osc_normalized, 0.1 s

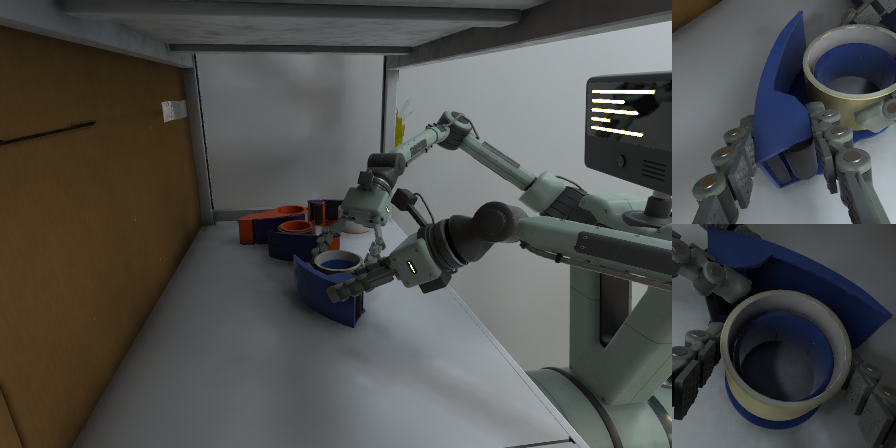R 682 -1 1017, 48 61 -63, 78 -63 -1, 85. L 682 89 1031, 66 -51 -56, -61 -79 0, 37. Camera 769 599 1313, -13 -93 -33, -99 13 0

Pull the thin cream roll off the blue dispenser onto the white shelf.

[0.003, 0.002, 0.060, 0.000, 0.000, 0.000, -0.31, 0.000, 0.000, 0.000, 0.000, 0.000, 0.000, 0.56]
